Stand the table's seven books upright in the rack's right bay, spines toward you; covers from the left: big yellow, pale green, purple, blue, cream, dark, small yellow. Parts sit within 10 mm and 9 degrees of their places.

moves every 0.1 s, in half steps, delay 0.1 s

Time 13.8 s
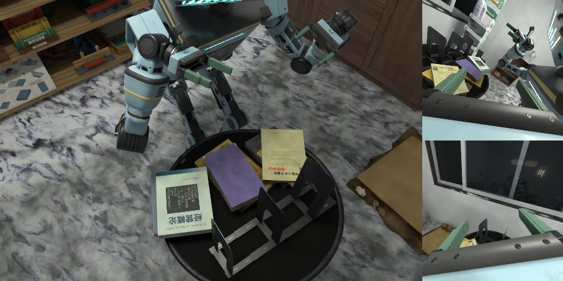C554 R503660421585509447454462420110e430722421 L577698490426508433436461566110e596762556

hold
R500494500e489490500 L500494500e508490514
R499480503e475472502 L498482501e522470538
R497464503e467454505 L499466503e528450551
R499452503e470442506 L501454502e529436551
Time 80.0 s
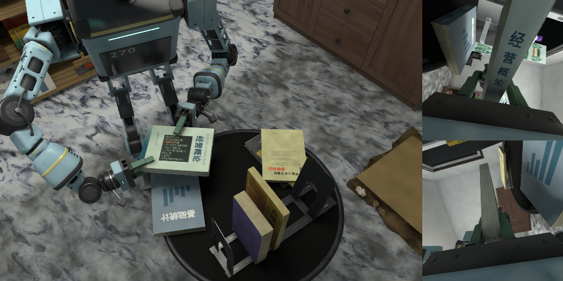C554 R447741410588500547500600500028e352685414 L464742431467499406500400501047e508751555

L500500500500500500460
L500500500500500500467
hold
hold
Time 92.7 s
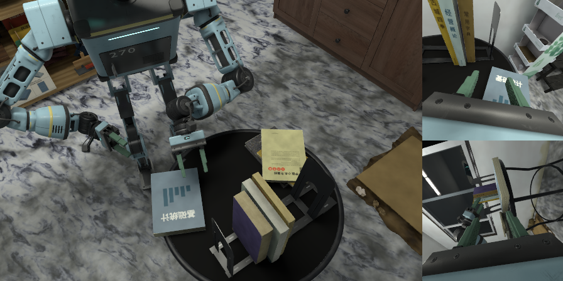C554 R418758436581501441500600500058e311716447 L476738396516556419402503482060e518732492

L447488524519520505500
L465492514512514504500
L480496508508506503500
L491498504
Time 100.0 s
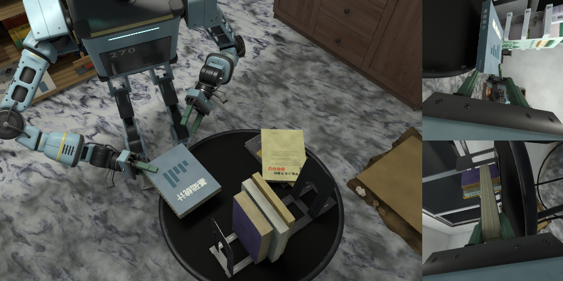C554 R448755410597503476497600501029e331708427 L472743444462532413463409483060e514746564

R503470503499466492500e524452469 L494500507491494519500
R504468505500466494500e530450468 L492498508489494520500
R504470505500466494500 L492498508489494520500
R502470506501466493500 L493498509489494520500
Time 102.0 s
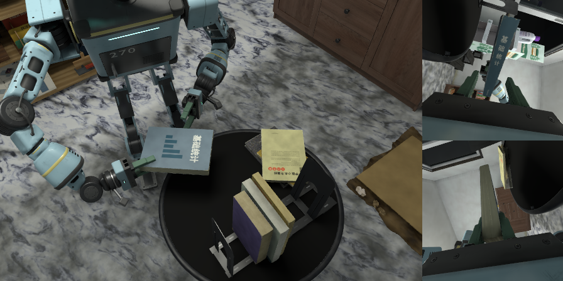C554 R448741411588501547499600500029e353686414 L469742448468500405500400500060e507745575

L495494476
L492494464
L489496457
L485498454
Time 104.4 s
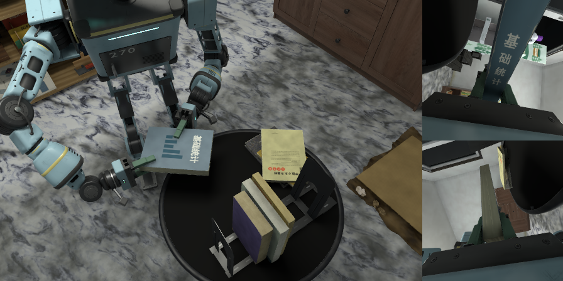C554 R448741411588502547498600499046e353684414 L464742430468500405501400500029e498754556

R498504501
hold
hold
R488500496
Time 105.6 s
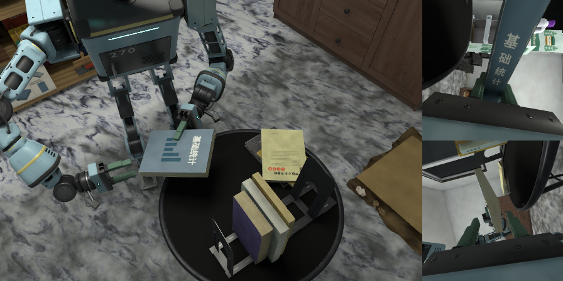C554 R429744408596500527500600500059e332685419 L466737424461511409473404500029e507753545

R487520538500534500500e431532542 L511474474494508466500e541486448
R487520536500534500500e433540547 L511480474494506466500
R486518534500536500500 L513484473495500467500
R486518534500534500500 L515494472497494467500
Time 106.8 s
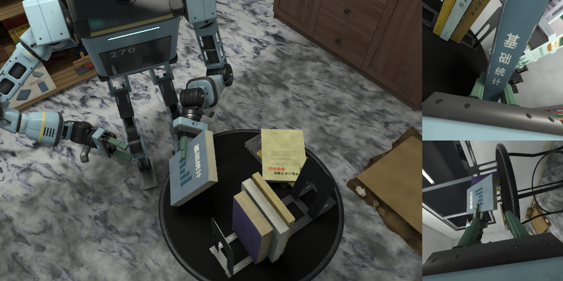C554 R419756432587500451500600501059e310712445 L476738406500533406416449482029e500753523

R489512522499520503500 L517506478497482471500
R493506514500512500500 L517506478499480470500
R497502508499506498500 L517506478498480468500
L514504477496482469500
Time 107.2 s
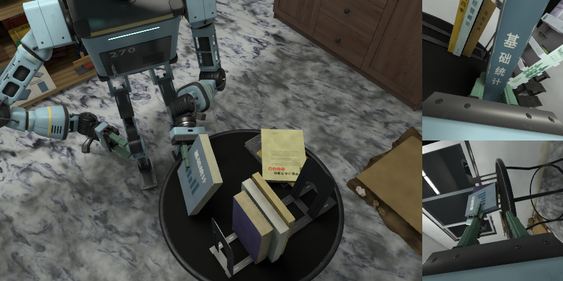C554 R418758436581501442500600500059e311716447 L480741401522532408410469468029e493753518

R499500503 L517506478498482468500
R499500503500500500500 L517506478499482470500
L516502481497482471500
L511500485498484473500
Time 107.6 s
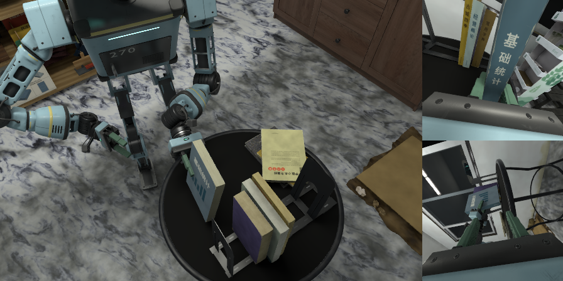C554 R418758436581500441500600500059e311716448 L484743395543524413412492454029e487752512

L509500490499490481500
L504496494497494488500
L503496497
L501496497496498495500
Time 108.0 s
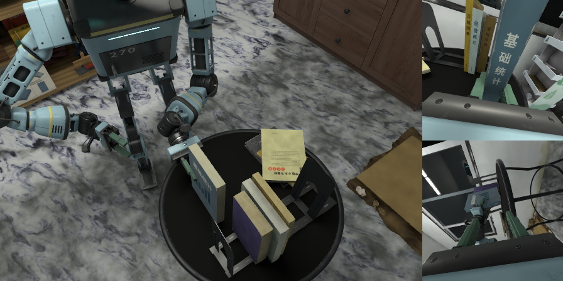C554 R418758436581500441500600500059e311716447 L484744394548522415413499450029e486751510

hold
hold
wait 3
L499494503
hold
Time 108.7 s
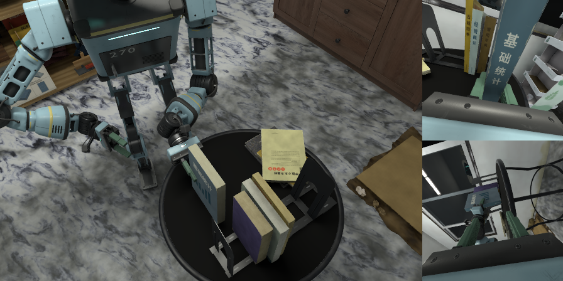C554 R418758436581500441500600500059e311716447 L485744394549521415414499450029e485751509

hold
hold
L507494486
L516494470496498495500
L525496455
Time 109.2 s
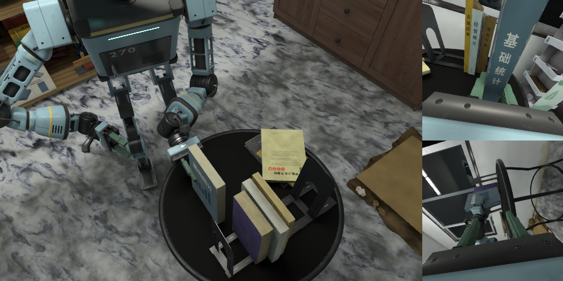C554 R418758436581500441500600500059e311716447 L486744392549521416414499450029e486750507

L528498447
L534496445
L534496447
L533498448
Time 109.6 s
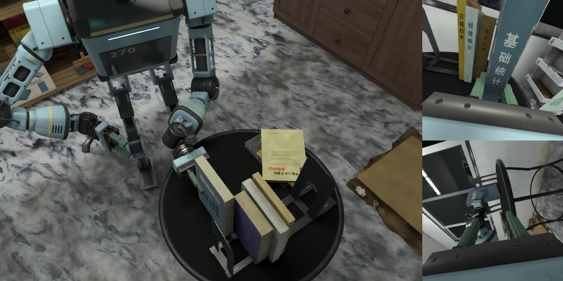C554 R418758436581500441500600500059e311716447 L492744380550520416414500449029e488745497

L534498447
L534498447
L533496448
L527496456
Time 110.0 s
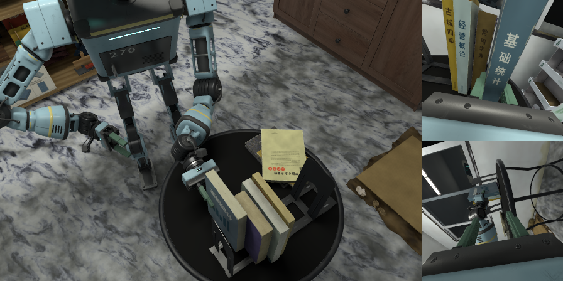C554 R418758436581500441500600500059e311716447 L500745368550521416414500449029e490739488

L521494467
L511496480
L505494491
L502494499
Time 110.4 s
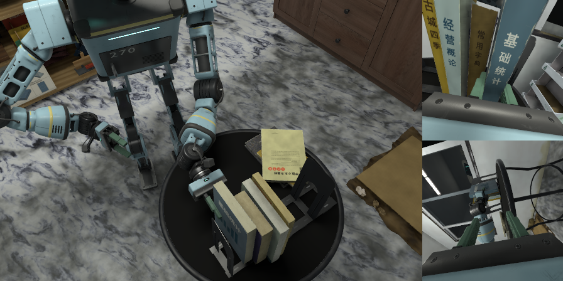C554 R418758436581500441500600500059e311716447 L504746361550521416414500449029e491735483

hold
L501496502497500497500
hold
L501496502
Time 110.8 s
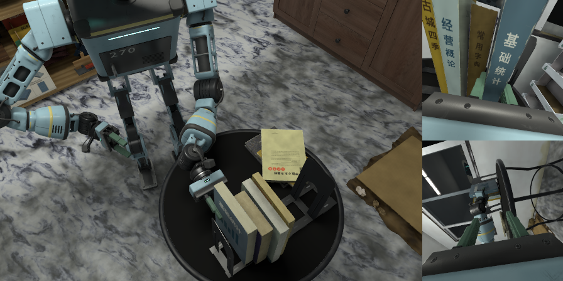C554 R418758436581500441500600500059e311716447 L504746361550520416414500449029e491735483

L509494507497498497500
L515496511497496497500
L510498509
L503500503
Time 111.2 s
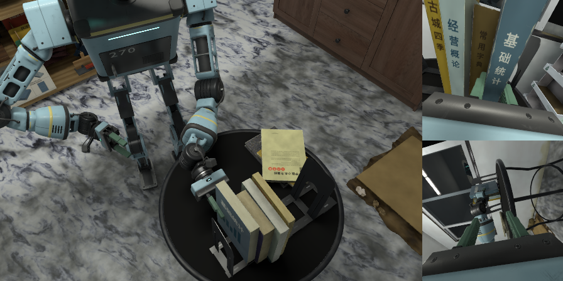C554 R418758436581500441500600500059e311716447 L506746362550520416414501449029e492736484

L501506502500498500500
L501512502506498504512
L501508502505498502500
hold
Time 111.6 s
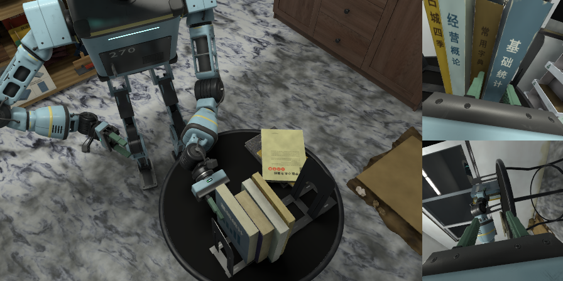C554 R418758436581500441500600500059e311716447 L506747362550523417414501448041e492735484

hold
L497504503
L488502522
L476500542
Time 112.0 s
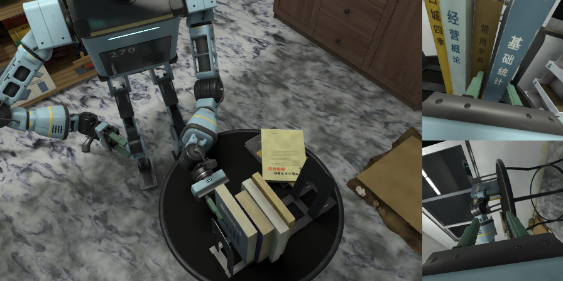C554 R418758436581500441500600500059e311716447 L504748366551523417415501448041e491737486

L468498565
L465492584503500501500
L480480593506500504500
L498468596509502505519
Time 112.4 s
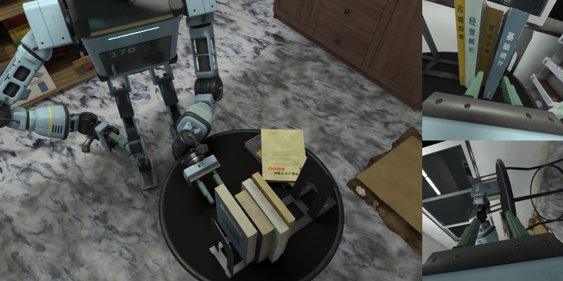C554 R418758436581500441500600500059e311716447 L498745381550526417414501448041e491746499

L521474597516504508500
L535486596524504512500
L541496589529506514500
L546502585532506515500e540506540
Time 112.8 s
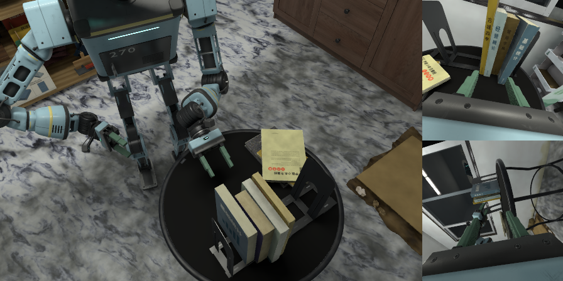C554 R418758436581500441500600500059e311716447 L504741402544542421413502452060e500750512

L548506584532506515500e540502535
L548506584533506517500e544498529
L550504585535506516500e552492526
L550502585535508516500e579476528
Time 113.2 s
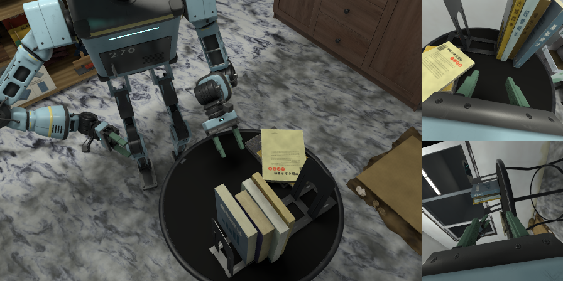C554 R418758436581500441500600500059e311716447 L516742423533568434410502457060e509750520

L548504586535508516500e604460533
L551504587534506514500e616446539
L550502585532506515500e611436545
L546500581530506516500e602428549
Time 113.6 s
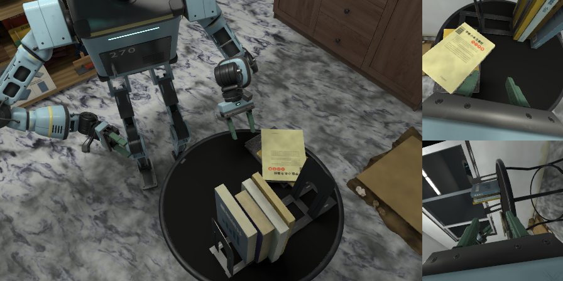C554 R418758436581500441500600500059e311716447 L526743442521584451407501463060e533739529

L535500564525504514500e578434542
L525500544518502508500e553448530
L516500524510500504500e534464519
L508500510505500502500e521478509
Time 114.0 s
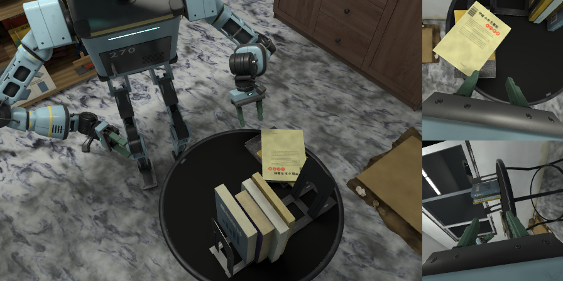C554 R418758436581500441500600500059e311716447 L530743450515590460407500464060e545728537

Le510488503
L501500502
hold
L500500500
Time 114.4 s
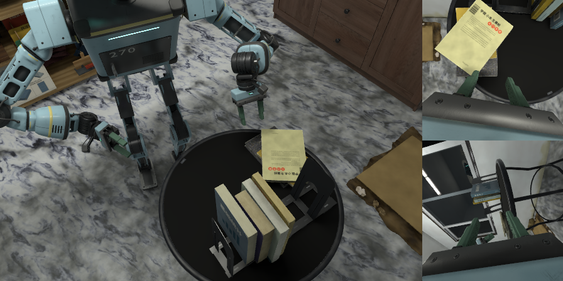C554 R418758436581500441500600500059e311716447 L531743451515591461407500464060e546727537

hold
hold
L499502498
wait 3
L502518495500500500460
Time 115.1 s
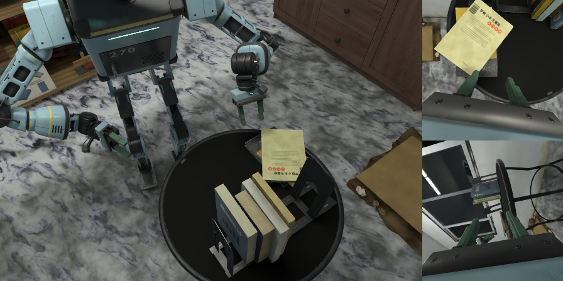C554 R418758436581500441500600500059e311716447 L530743451515591461407500464060e546727537

L504538488500500500460
L504550483500500500460
L504554483500500500463
L506556482e484520504
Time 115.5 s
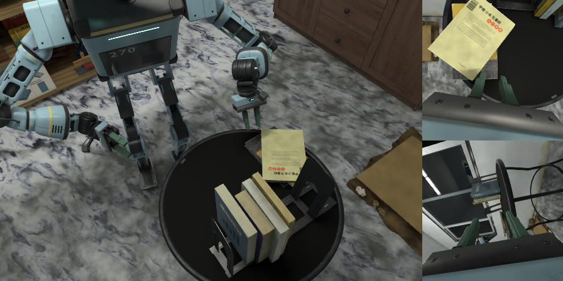C554 R418758436581500441500600500059e311716447 L531751448515591461407500464016e544729538

L504554483e484520502
L502546488e487514505
L501540493e490510508
L501536497e490508508
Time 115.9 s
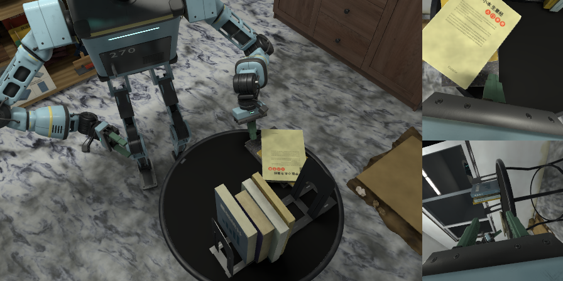C554 R418758436581500441500600500059e311716447 L532763445515591461407500464000e541732539

L500534500e491508510
L500534500e493508509
L497530503e493508509
L488518518e495504519
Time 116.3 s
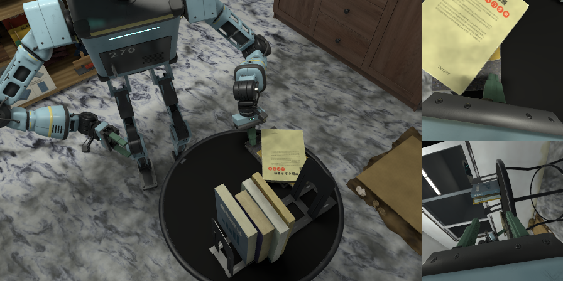C554 R418758436581500441500600500059e311716447 L532769445516590460407500464000e540734541

L472518537e494504533
L458520556e494504544
L448520563e490504545
L439520551506500504500e484512530
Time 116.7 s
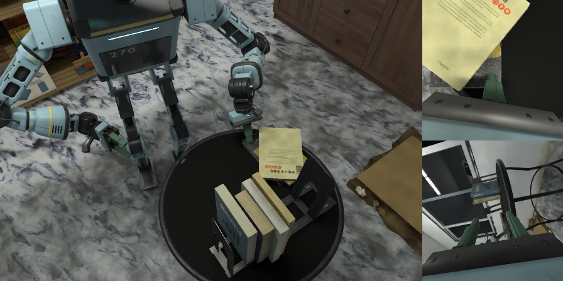C554 R418758436581500441500600500059e311716447 L527769452517589458407501464000e539734548

L431520533e474522511
L424520514e465532488
L419520499e458538472
L417520489e454540463
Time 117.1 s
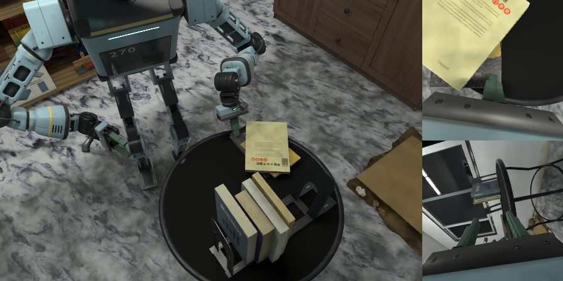C554 R418758436581500441500600500059e311716447 L511769456517590459407501463000e533739546

L420520483e453538459
L422520478e451534455
L424518473e449530454
L424518468e448526452
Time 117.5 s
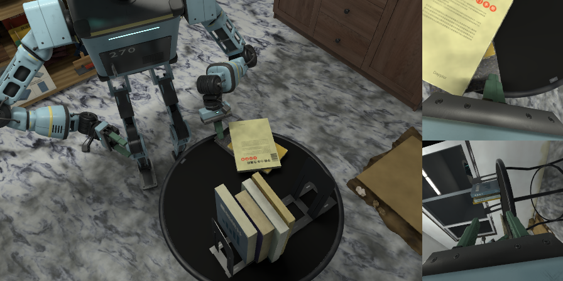C554 R418758436581500441500600500059e311716447 L498769452517590460407501463000e523746536

L427518465e450522451
L432518461e450518451
L435518458e450514451
L435518453502502504500
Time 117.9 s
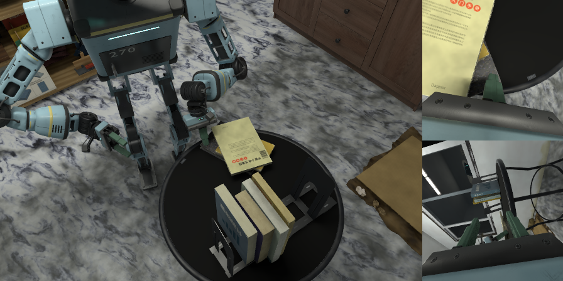C554 R418758436581500441500600500059e311716447 L484769444516590460407501464000e512750524

L439518452
L449518456
L459514463
L474494478
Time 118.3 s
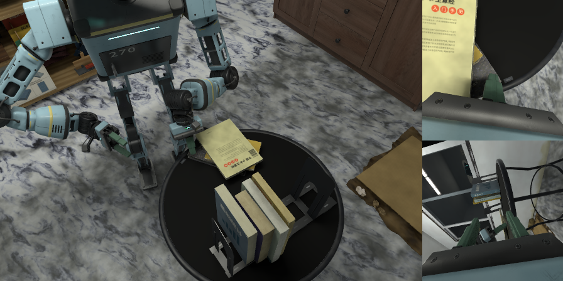C554 R418758436581500441500600500059e311716447 L473769434516590460407500464000e504750513

L492466492501500502540
L517432499493500499540
L539416506485500495540e526490494
L569426510477500492540e550492521
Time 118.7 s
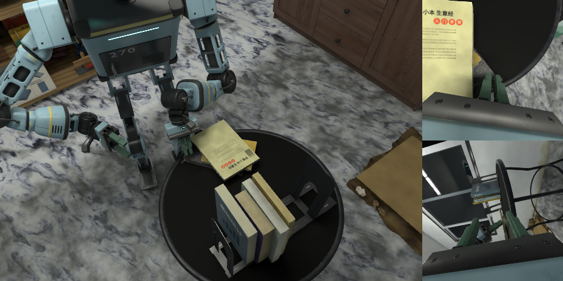C554 R418758436581500441500600500059e311716447 L474759433516589457407500464022e506748510

L591440512469500489531e573490546
L598446512467502488500e582484562
L591450512469502489500
L571460510477500490500
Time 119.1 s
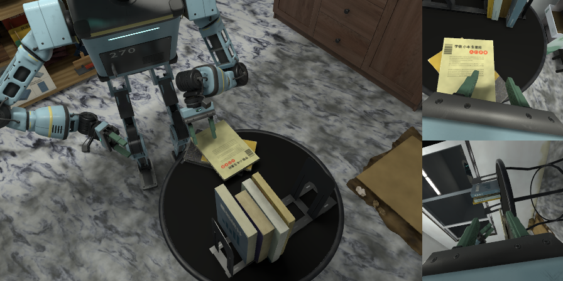C554 R418758436581500441500600500059e311716447 L493746435522576439406499465060e523745522

L548474506482500492500
L527486502490500496500
L513494501
L504498500
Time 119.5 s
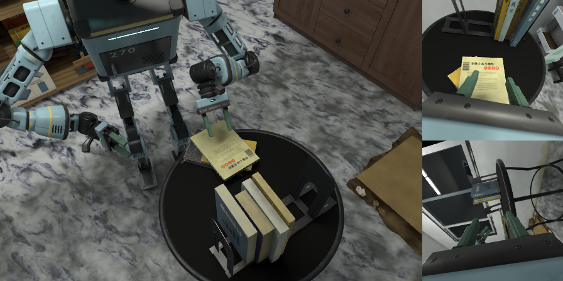C554 R418758436581500441500600500059e311716447 L503740437526567431406500465060e529742528

hold
hold
L502510499505502502500
L506522498512504504500
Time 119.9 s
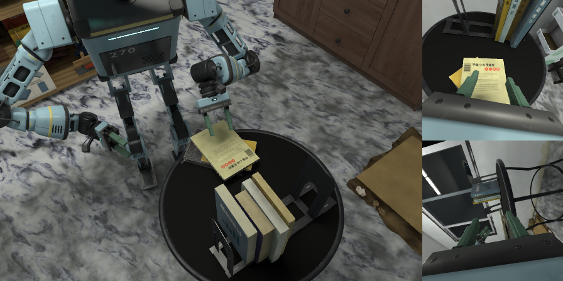C554 R418758436581500441500600500059e311716447 L503741437525569432406500466060e529742528

L509534496519508505500
L510542494525510507500
L510546494526512506500
L509546496527512508500e504494488
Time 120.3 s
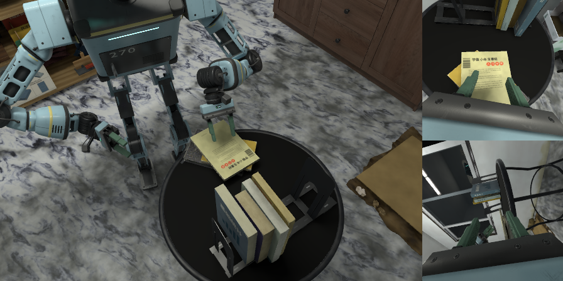C554 R418758436581500441500600500059e311716447 L505750435517580443404501473060e531740526

L509544496527512508500e500496485
R503500503500500500484 L509540496525510507500
R521504513500496500500 L507538497517508504500
R542508528500492500500e530524490 L506536498510506503500
